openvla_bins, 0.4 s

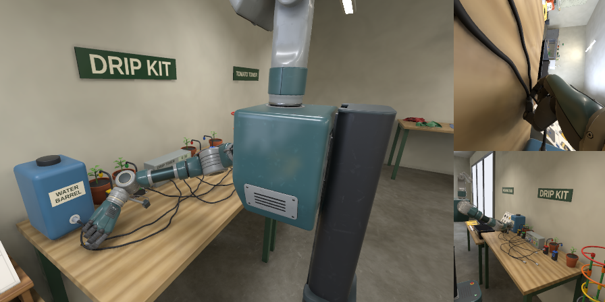R -444 299 693, -67 74 -3, 36 30 -88, 1, tips 17 37 105, 18 63 107, 6 44 65, -10 41 57, -22 41 53. Base. Camera 513, 2 -95 -31

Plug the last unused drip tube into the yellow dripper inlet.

128 131 129 128 128 128 1 128 128 128 128 128 128 128 129 127 128 128 128 128 129 127 128 128 128
